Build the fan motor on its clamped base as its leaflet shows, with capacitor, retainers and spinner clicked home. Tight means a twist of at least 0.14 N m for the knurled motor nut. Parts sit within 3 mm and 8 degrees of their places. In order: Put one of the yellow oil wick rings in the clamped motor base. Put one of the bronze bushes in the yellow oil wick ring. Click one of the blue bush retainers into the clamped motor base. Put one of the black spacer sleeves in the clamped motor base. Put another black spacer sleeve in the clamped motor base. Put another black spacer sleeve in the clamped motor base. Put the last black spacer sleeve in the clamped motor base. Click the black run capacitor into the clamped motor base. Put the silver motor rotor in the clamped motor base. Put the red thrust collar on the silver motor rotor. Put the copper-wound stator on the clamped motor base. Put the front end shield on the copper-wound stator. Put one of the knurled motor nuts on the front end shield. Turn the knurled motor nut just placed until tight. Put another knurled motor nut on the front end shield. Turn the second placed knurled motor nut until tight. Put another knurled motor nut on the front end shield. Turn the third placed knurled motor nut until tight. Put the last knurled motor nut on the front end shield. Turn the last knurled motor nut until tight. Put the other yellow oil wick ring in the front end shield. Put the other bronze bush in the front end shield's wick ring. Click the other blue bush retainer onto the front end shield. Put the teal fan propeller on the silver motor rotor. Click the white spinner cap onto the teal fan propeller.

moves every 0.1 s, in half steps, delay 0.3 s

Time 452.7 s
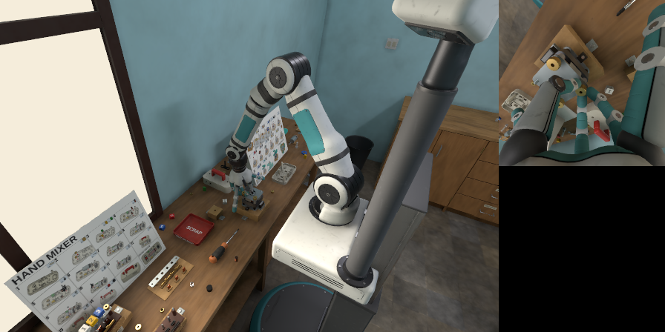C536 R497706480512599507426504567014t500485647i612464630m509511647r491513647l389464631e529557440

R504498501500592500500t500506497i498501501m497496497r503495497l501500501
R502498501500556500500t500499500i503499497m500499500r501500500l496499497
R503498499500526500500m501500500r500501500
R503498499t500499500m500501500
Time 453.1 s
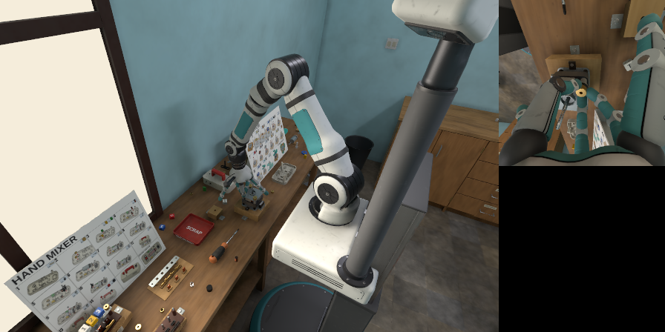C536 R497706480513599495506504600013t500486647i604466636m509511647r491513647l397466638e529559444

Rm500501499r499500499
Rt500499499m500501499r499500499
Rt500495499i501500500m502504499r496503499l499500499
Rt500494500i503499498m503506500r496505500l497499497
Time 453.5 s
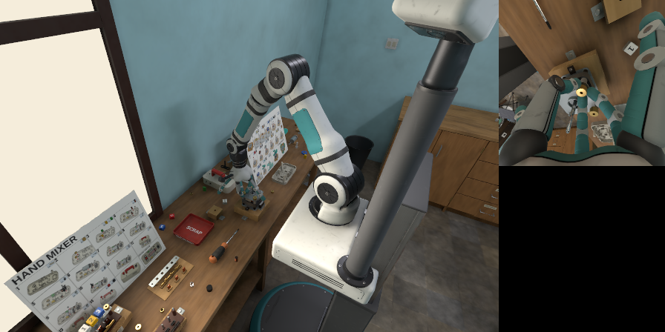C536 R497706480511599492532504595017t500484647i607465634m511512647r491514647l393465635e529559445

Ri504499497m502505500r497503500l496499496
Rl493498494
R502498501500478500500t500501500i503499498m499499500r501499500
R501498498500432500500l494498494
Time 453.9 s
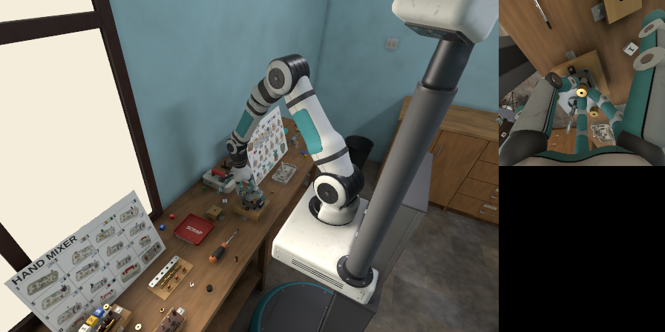C536 R497706480511599492532504595024t500480646i609465633m512515646r488517646l394466635e529559445

R501498498500396500500m499499500l498499497
R501498496500386500500i500500499l498499498
R503500497500384500500l496499496
R503500499500384500500i503499497l496499496
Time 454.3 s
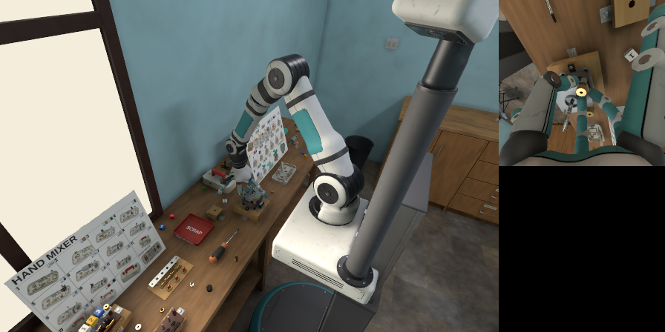C536 R497706480513599495508504600026t500479647i613463629m512517646r488517646l388464630e529559444

R503498497500388500500t500503500i503499497m499498500r501498500l499499498
R503498497500392500500t500505500m498497500r502496500
R504498499500420500500t500505500m497496500r503496500l498499498
R502498501500498500500t500505500m497496500r503496500
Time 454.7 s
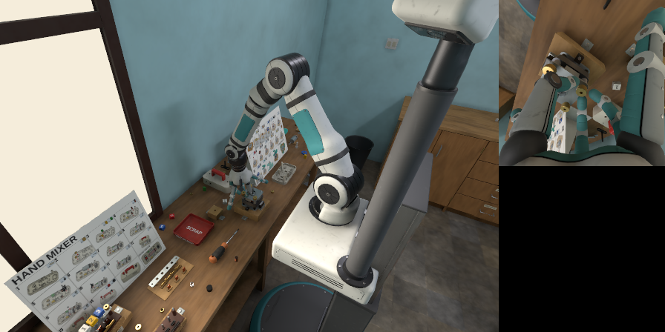C536 R497706480512599506427505568025t500480647i610464632m512517646r488517646l388464630e529557440

R499498502500570500500t500506500m497496500r503496500
R499500502500604500500t500500499m497496500r500499500
R501500503500614500500t500505497m498498498r501497498
R501500503500614500500t500509494i500500499m496496496r504494496l501500501
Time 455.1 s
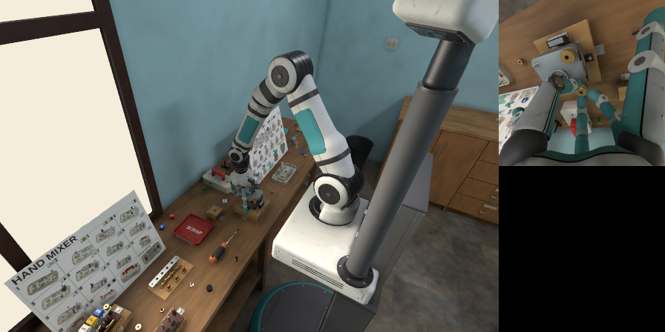C536 R497706480508599511404505528016t500484647i610464632m510513647r490514647l390464632e530556439

R503498503500614500500t500513493i497501503m494493494r506492494l504502504
R504498501499614502500i495502504l507502506
R502498501499602502500t500508496i498501502m496495497r504495497l504501503
R502498501500568500500t500501500i502499498m499499500r501499500l498499498
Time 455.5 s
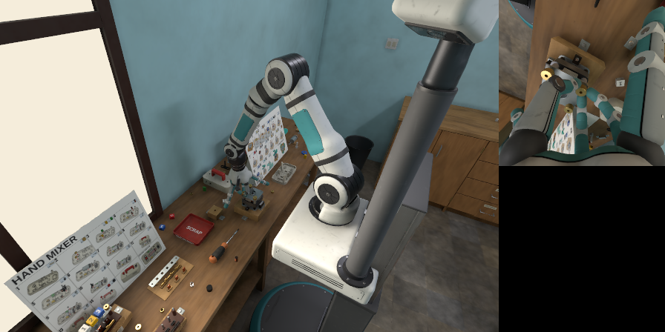C536 R497706480514599502456505590014t500485647i609464632m509512646r491512647l389464631e528558442

R502498501500518500500t500499500i503499498m500501500r499500500l495498496
R503498499500452500500t500499500i502499498m500501500r499500500
R501498496502404501500t500499500m501501500r499501500
R501498496502386501500t500498500
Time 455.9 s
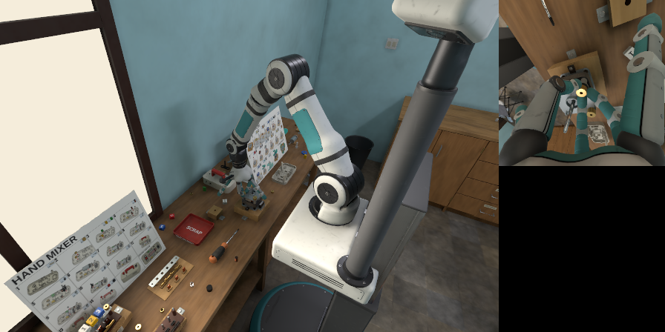C536 R497706480511599492527505596014t500486647i607466635m509512647r491513647l394465635e529559445

R501498496500384500500t500496499i500500501m503503499r498503499
R503498499500384500500t500496499
R503498499500384500500t500504500i504499496m498497500r502497500l496499496
R503498499500388500500t500505500m498497500r503497500
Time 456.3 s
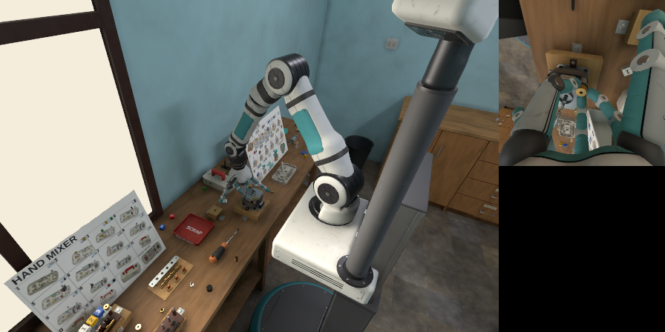C536 R497706480513599500469504595018t500483647i608465633m510514647r489514647l391464632e528558442

R503500497500410500500t500505500m497497500r503496500
R502500501502488501500t500500499m497496500r503496500
R501498503502564501500r500500499
R499498502500600500500t500503499m499500500r501499499l497499497
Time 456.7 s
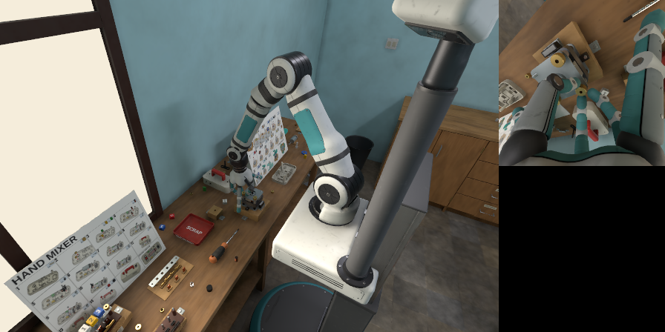C536 R497706480509599510407504536018t500483647i609465633m510513647r490514647l390464632e530556439

R501500503498612499500t500508497i503499497m497498497r502496497l498500498
R503500503500616500500t500512495i499500500m495495495r504492496l502501501
R503498503500616500500t500512494i496501503m495493495r505490495l505502504
R504498501499614502500i495501504l505502504
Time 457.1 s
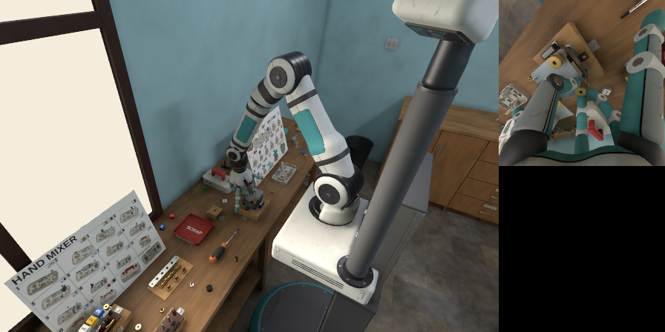C536 R496706480511599508420504560016t500483647i609465633m509511647r491513647l390464632e529557440

R504498501499604502500t500507496i499500501m496495497r503493496l501500501
R502498501500570500500t500502499i503499498m499499499r501498499l496499497
R503498499500524500500t500499500i504499497m500501500r499500500l494498495
R503498499500460500500t500499500r499500500
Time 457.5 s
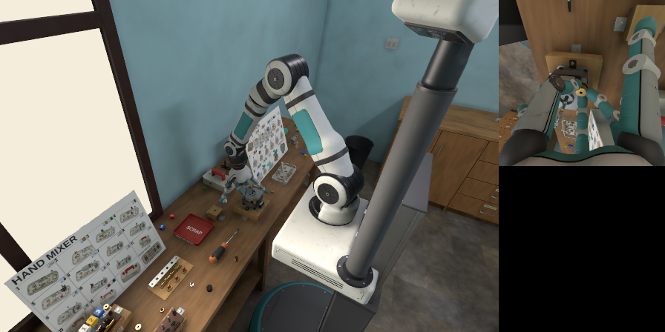C536 R497706480513599496497504600013t500486646i602467638m509511646r492513647l398467638e529559443

R501498498500406500500t500499500m500501500r499500500
R501498496500386500500t500499500r499501500
R501498496500384500500t500497499i501500499m502502499r498503499
R503500497500384500500t500497499m503503499
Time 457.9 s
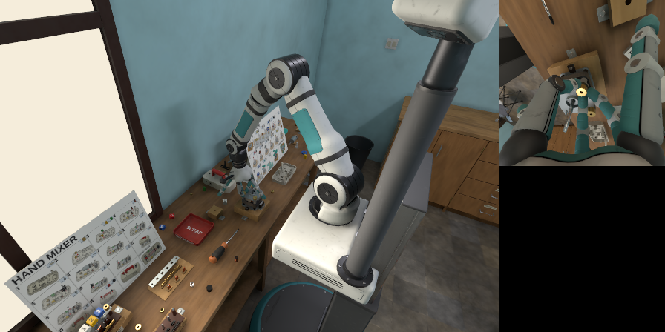C536 R497706480512599494514504599016t500484647i605466636m510513647r491515647l396466637e529559444

R503500499500386500500t500503500i507498493m499498500r501496500l491497492
R503498499500388500500m498498501r501496500
R505498498500404500500t500505500r502496500
R503498499502478501500t500500499m497496500r503496500
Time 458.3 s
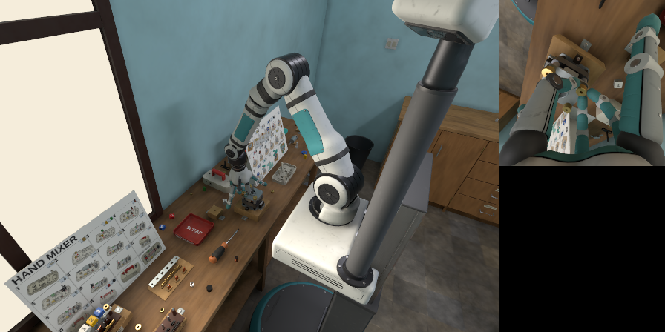C536 R497706480513599506432504573021t500481646i604466637m511514646r490516646l397467637e529557441

R499498502502558501500m497496500r501500500
R499498502500600500500t500504498m498498498r502498498
R501498503498612499500t500510496i502499498m496497496r503495496l499500499
R503500503499614502500t500513494i499500501m494494495r504492495l502501502
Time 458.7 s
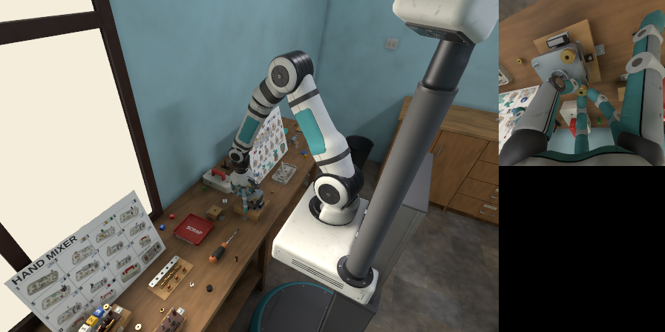C536 R497706480507599512403504525016t500484647i608465634m509513647r490513647l391465633e530555439

R503498503499614502500i496501503m494493495r505491495l505501504
R501498503500614500500i495502504l506502504
R503498503500608500500t500508496i497501502m495494496r503493496l504501503
R504498501500576500500t500503499i501500499m498498499r501498499l498500499
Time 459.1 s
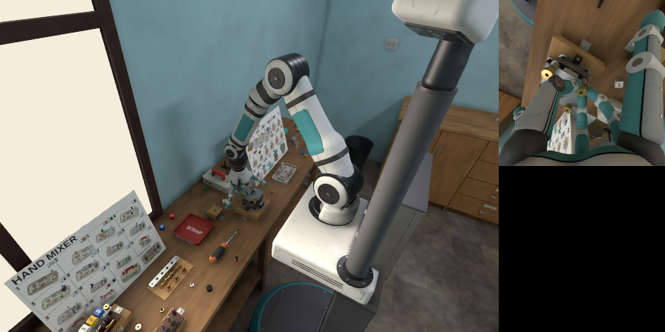C536 R497706480513599503452504588014t500486646i607465634m509512646r491513646l392465634e528558442

Rt500499500i503499497m500501500r500501500l498499499
R503498499500466500500i502499499m500501500l497499497
R501498498500410500500t500499500i500500501m500501500r499500500
R501498498500388500500m501501500r499501500
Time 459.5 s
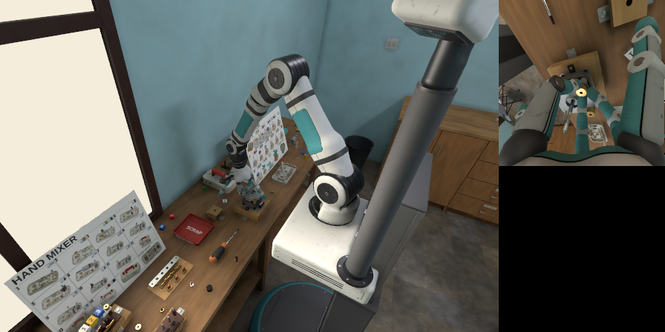C536 R497706480512599493526504597014t500486647i603467637m509512647r491513647l396466637e529559445

R501498496500384500500t500497499i501500499m502502499r498503499
R503500497500384500500t500497499m502503500l496499497
R503498499500384500500t500502500i509497492m498498500r501498500l490497491
R503498499500388500500
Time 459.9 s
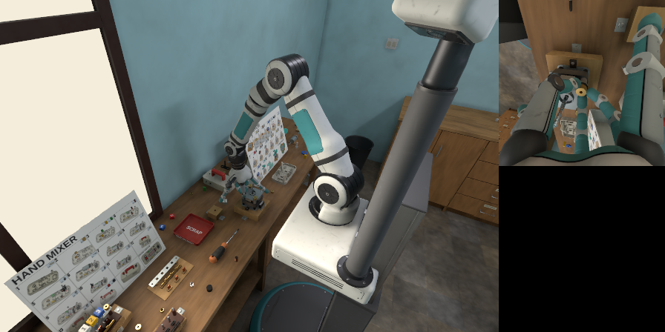C536 R496706480514599499473504596018t500483647i605466636m510513647r490514647l397467638e528558443

R505498498500400500500t500504500m497496500
R503498499500470500500t500499500m496496500r503496500l495498495
R499498502500552500500m499499500r503496500
R499500502500596500500t500505498m497497497r501497498
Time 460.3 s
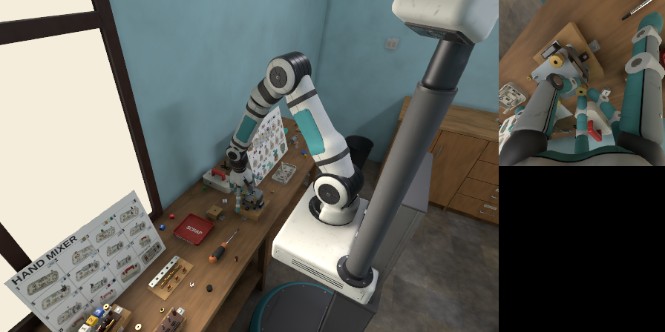C536 R497706480509599510408505540018t500483647i608465634m510513647r490515647l392465634e529556439

R501500503500610500500t500511495i499500500m496495495r502496496l499499499
R504500501500614500500t500514493i496501503m495492495r503493495l502501502
R503498503500616500500i494502505r503491495l505502504
R503498503500616500500t500511494i495502504l506502504
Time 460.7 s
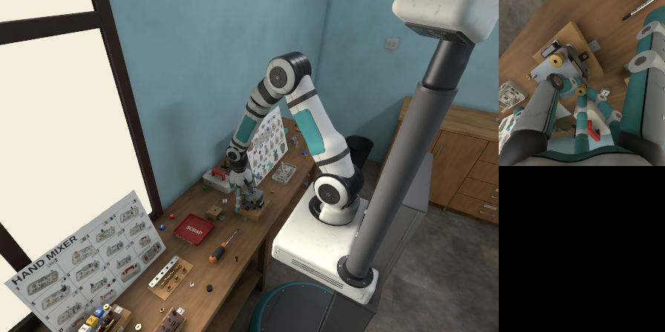C536 R496706480511599508418504557015t500483647i610464632m508511647r492512647l391465633e529557440

R504498501499610502500t500508495i499500501m496494496r502492496l504501503
R504498499499578502500t500503499i502499499m499498499r501497499l498499499
R504498499500540500500t500499500i504499497m500501500r500501500
R503498499500516500500m500501500l497499497
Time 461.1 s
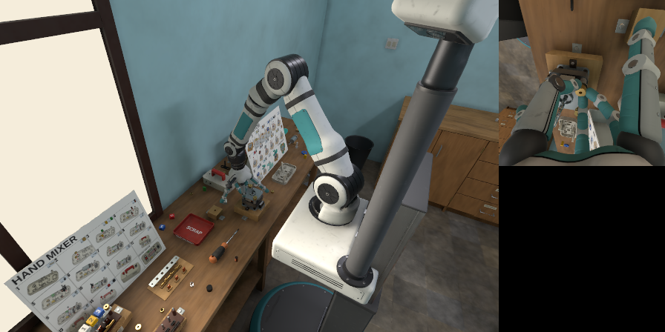C536 R496706480514599497493504600013t500486646i602467639m508511646r493514646l396466637e528559443

R503498499500504500500m500501500r498500500
Rt500499500r498500500
Rt500497500m501502500r497502500
Rt500494500i503499498m504505499r495504500l495499496
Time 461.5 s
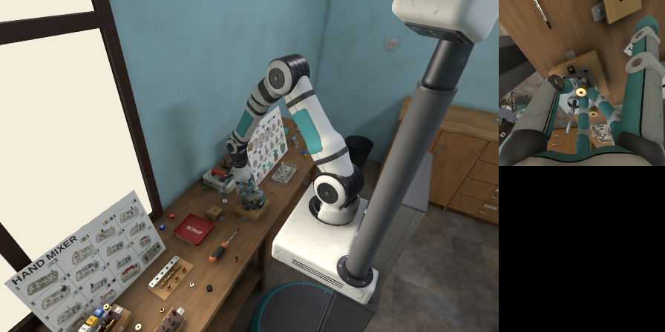C536 R497706480511599492532505595016t500484647i604466637m509512647r493515646l396466637e529559445

Rt500495500i505498495m504506499r496503500l493498494
Ri506498495m503504500r497501500
R501498498500474500500t500501500i504499497m500500501r500499500l495498496
R501498498500426500500i504499497
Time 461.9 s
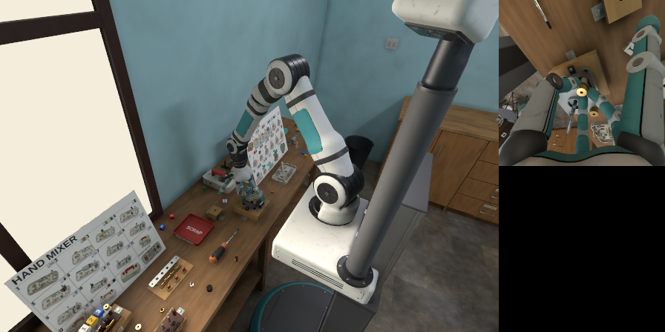C536 R497706480511599492532504595021t500481647i605466636m511514647r490517646l397467638e529559445

R501498498500394500500t500501500i504499496l496499497
R501498498500386500500i503499497r500499500l496499496
R503500497500384500500i503499497l496499496
R503500497502384501500
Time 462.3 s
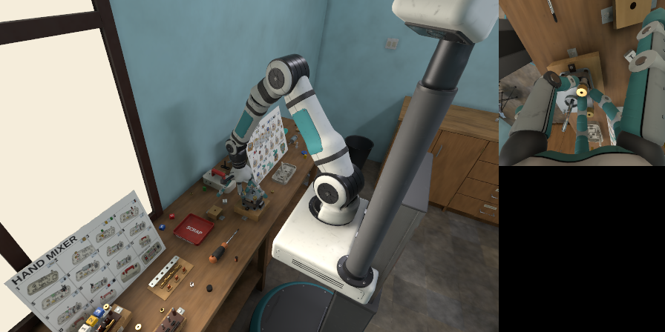C536 R497706480513599495506505600026t500479647i610465632m513517647r488518646l393465634e529559444

R503498497502386501500t500503500m497497500r501498500l495498495
R503498499500388500500t500505500m496495500r502496500
R503498499500430500500t500505500r503496500
R502498501500514500500t500505500m496495499r503496500
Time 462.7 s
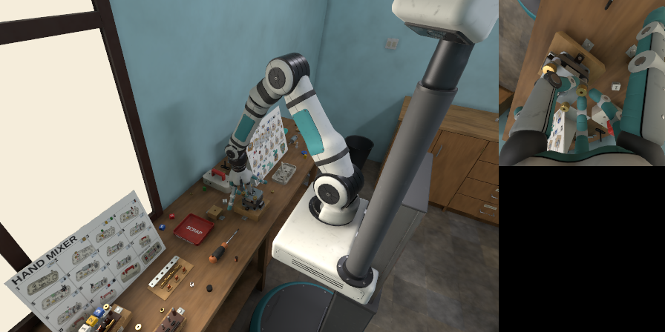C536 R497706480512599507426504567025t500480647i610465632m512516647r488517646l392465634e529557440

R501498503500580500500t500500499m496495499r503496500
R501500503500606500500t500502499m498498499r501498499l497499497
R501500503500614500500t500507496i500499499m496496496r502496497l498500499
R504498501500616500500t500512494i497501502m493494494r504493495l502501502
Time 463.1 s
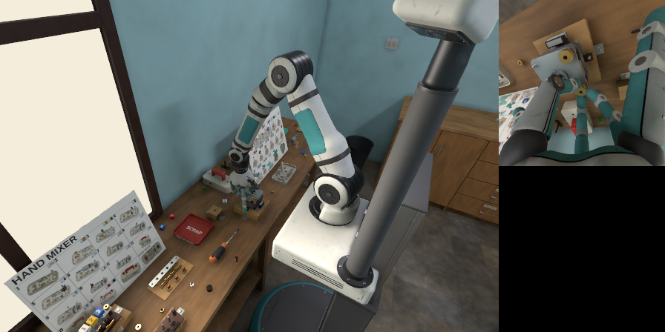C536 R497706480508599512405504530016t500484647i611464631m509512647r490514647l391464632e530556439

R504498501499614502500i494502505m493493494r505492495l505502504
R503498503499614502500i495502504r505492495l507502505
R504498501500596500500t500505497i500499500m496496497r503495497l502500502
R502498501500558500500t500501500i505498496m500499500r500499500l496499497
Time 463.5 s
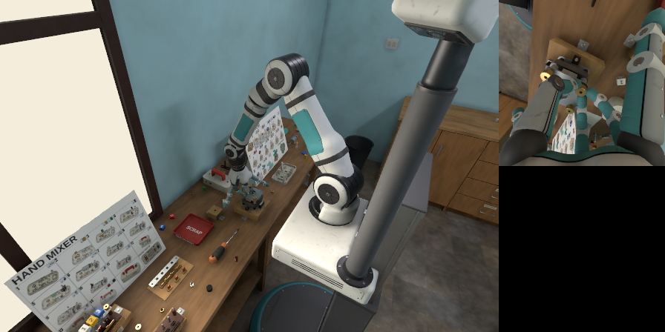C536 R496706480514599502460504592014t500485646i608465634m509511647r491513646l390465632e528558442

R503498499500528500500t500499500m500501500r499500500
R503498499t500499500m500501500r499501500l497499497
Rt500499500m500501500
Rt500498500r499501500
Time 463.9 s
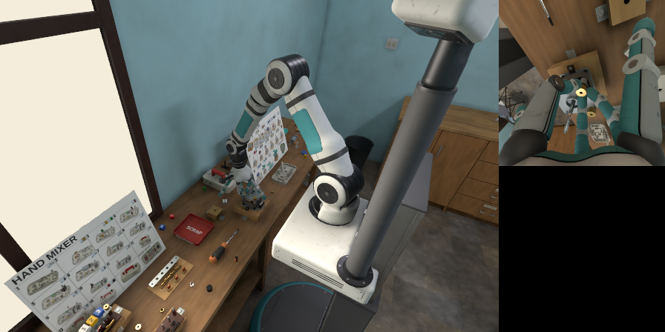C536 R497706480511599493528504596014t500485646i603466637m509511647r491513647l394465635e529559445

Rt500496500m502504500r497503500
Rt500495500i503499498m504507499r497504500l498499498
Ri504499496m504507499r498503500l497499498
Ri505499496m502503500l497499498
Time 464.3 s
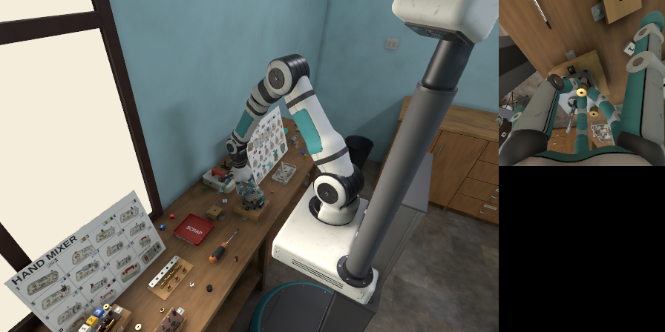C536 R497706480511599492532504595018t500483647i607465634m510512647r490515647l391465633e529559445

Rm500500501r500499500
Rm499499500r500499500
R502498501499486502500i504499496
R503498499501450504500i503499497l499500499
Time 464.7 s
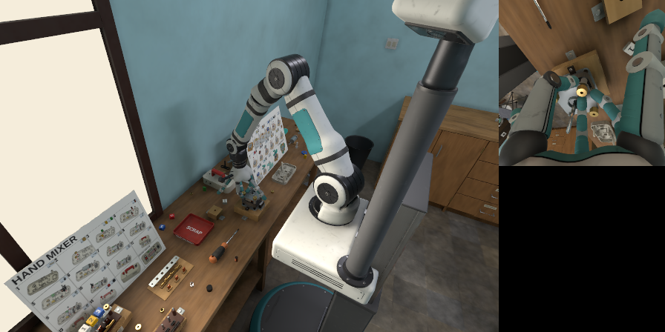C536 R497706480511599492532504595028t500479647i608465633m514518646r487518647l388463630e529559445

R503498499501420504500
R501498498501410504500i503499497
R503498497501408503500l498499498
R503498497502408501500
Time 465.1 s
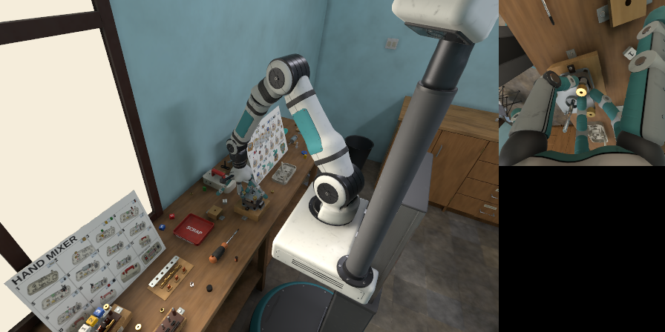C536 R497706480511599494514504599027t500479647i611464631m513517646r487517647l389464631e529559444

R501498498503410499500
R501498498503410497500
R503498499502424494500t500503500i502499498m499499500r502498500
R503498499501460496500t500505500m497497500r503496500
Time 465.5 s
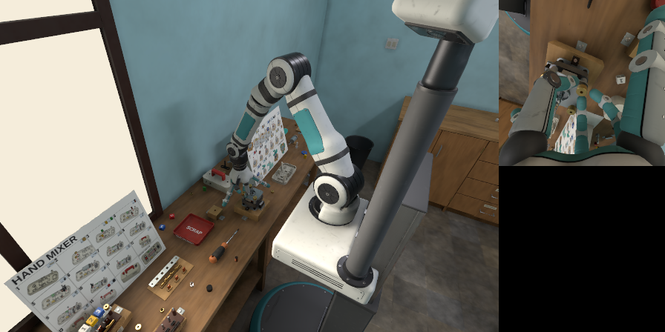C536 R497706480510599503446503584027t500479647i611464631m513517646r487517647l388464630e529557441

Rt500505500r503496500
Rt500505500m497496500r503495500
Rm497496500r503495500
Rt500500499m497496500r502497499
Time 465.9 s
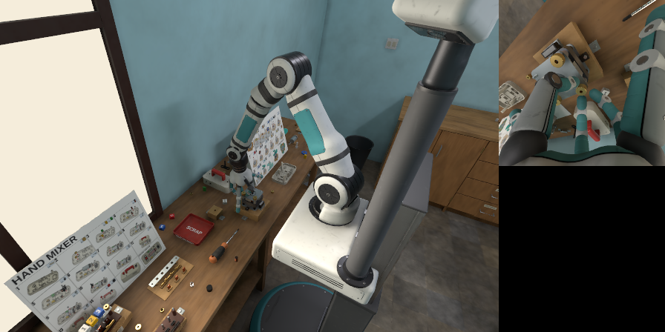C536 R497706480510599510411505546023t500481647i612464630m512516646r489516647l387463629e529556439

Rm497496500r501499499
Rt500513494i499500501m495493495r507490494l501500501
Rt500526484i497501503m488484487r514481486l504501503
Rt500528481i493502506m487482484r515479483l507502506
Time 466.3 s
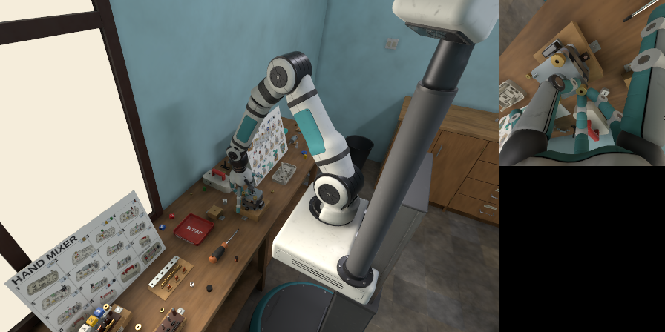C536 R497706480510599510411504546016t500483647i613463629m509513647r491512648l387463629e529556439

Rt500526482i492503506l506502505
Ri493502506l506502505
R502498501500508500500i494502505l506502505
R502498501500530500500i494502504l506502505
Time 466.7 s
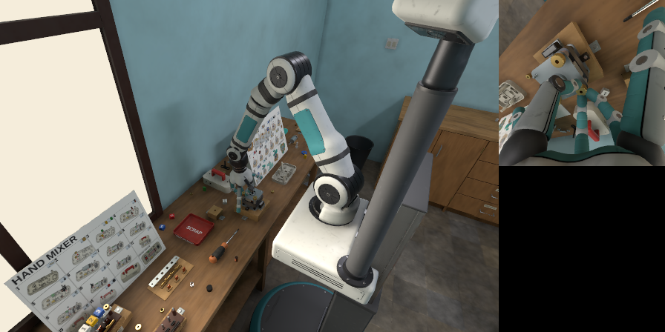C536 R497706480510599510411504546012t500486646i608465634m508512646r492511647l392465633e529556439

R502498501500548500500t500526482i496501503m488481485l506502504
R502498501500552500500t500528480i498501501m487479483r515478482l503501502
R504498501500554500500t500531476i497501502m485477480r517476479
R504498501500554500500t500533473i498501501m483475478r519473476l503501502
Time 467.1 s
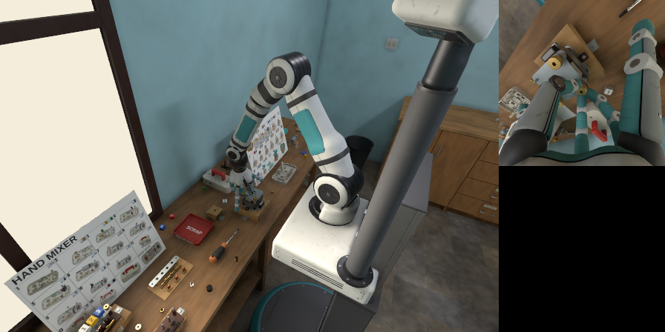C536 R497706480511599508420505559012t500486646i600468640m508512646r492511647l399467639e529556440

R504498501500554500500i497501502m483475477
R504496501500554500500
R504496499500554500500t500533473i497501501r517473476
R504498499499552502500
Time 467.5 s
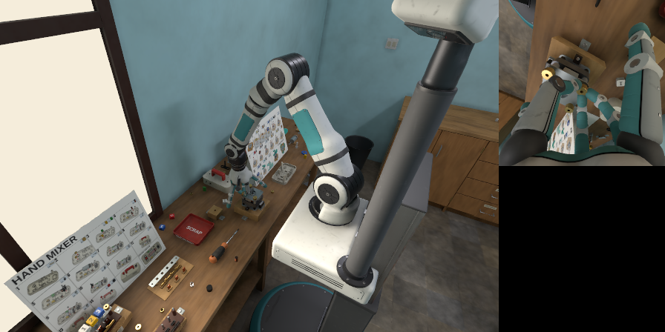C536 R497706480514599503451505587011t500486646i597468641m508512646r493511646l402468641e528558441

R504496499499544502500
R504496499500524500500i496501502m485473477r515473476
hold
hold
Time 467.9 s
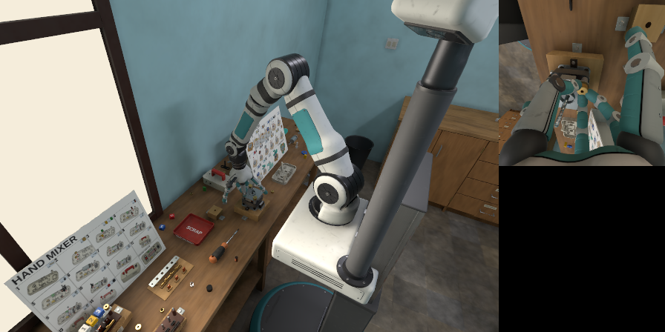C536 R497706480513599497489504599010t500486646i594470643m506512645r494511646l404469642e529558443

hold
Rt500528480m488478483r512478483
Rt500512493m495491494r505491494
Rt500499500i501500500m499500500r499500500
Rm500501500
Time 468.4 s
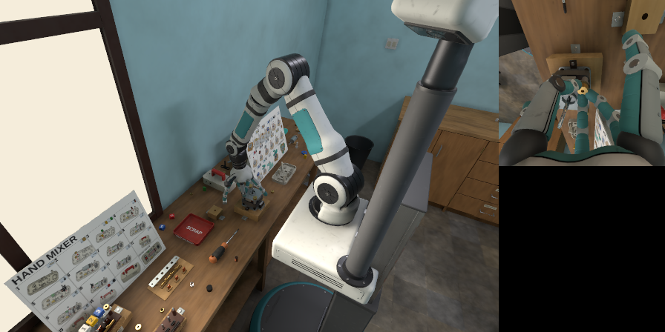C536 R497706480513599496496504600011t500486646i590471645m507513646r494511646l404469642e529558444

Rt500499500r500500499
Rm500500499r500500499
Rt500498499m501501499r499501499
Rt500495499i506498496m504503499r495505499l495499497
Rt500495500i513496491m505504500r494506500l491497494
Ri515495490m504503501r495504501
R501498498500496500500i513496491m502501501r498502501l494498496
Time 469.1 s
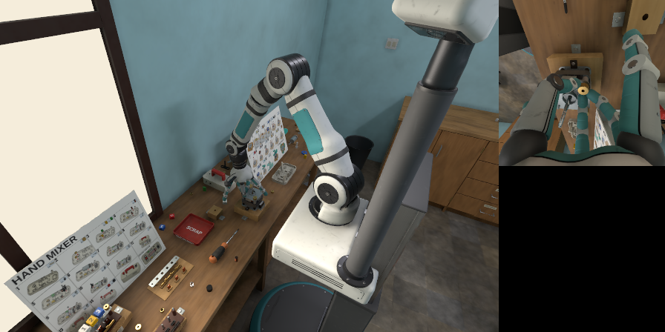C536 R498706480513599496495504600017t500483646i591470645m508515646r493513646l404468642e529558443

R501500498499464502500i510497492m500499501l496499496
R501500498501430504500l495499496
R501498498501414503500m500499500l492498493
R499498497502410501500i502499498
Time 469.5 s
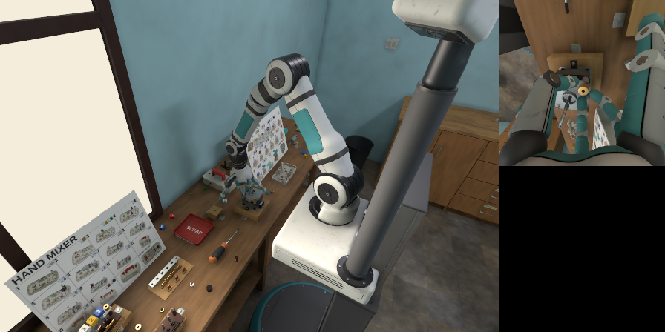C536 R497706480513599497490505599028t500479646i608465634m513518646r487518646l396466637e529558443

R499498497503410499500l497499497
R500498500501414498500t500501500m499499500r500499500
R501498498501446498500t500504500m497496500r502496500
R502498501501482498500t500504500
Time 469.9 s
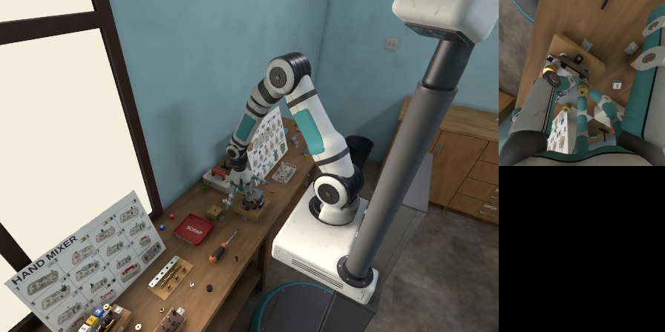C536 R497706480511599506431503572027t500479646i612464630m513517647r488518646l390465632e529557441

Rt500504500m497496500r503496500
Rt500504500m497496500r503496500
Rt500504500m497496500r503496500
Rt500499500r503496500
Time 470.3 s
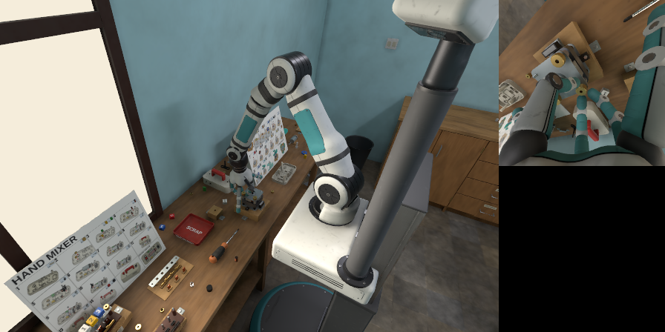C536 R497706480510599510411505545020t500482646i612464630m510514647r489515647l390464632e529556439

Rt500505497m496495497r503496497
R503500499t500520488i496501503m489485488r510486489l500499500
Rt500531477i494502505m483477479r517478480l503501503
Rt500533473i494502505m481474475r519475476l506502505
Ri494502505l507502506
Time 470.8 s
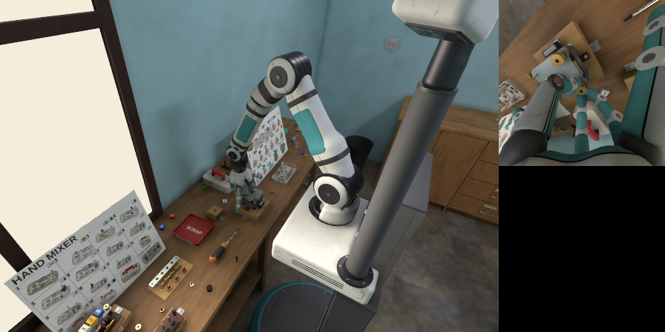C536 R497706480510599510411505546015t500484647i612464630m509512648r491512647l390464632e529556439

R502498501500502500500i494502505l506502505
R502498501500520500500i494502504l505502504
R502496501500542500500i494502504m481475476
R501496503500552500500i494502504
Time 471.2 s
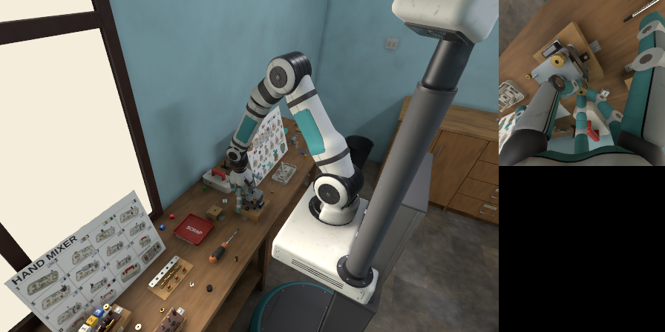C536 R497706480510599510411505546011t500487645i606466635m508510646r491511646l395466636e529556439

R503498503500554500500i493502504
R504496501500554500500i493502504
R504496501500554500500t500531475i494502503l501500500
R506496502500554500500i495502503
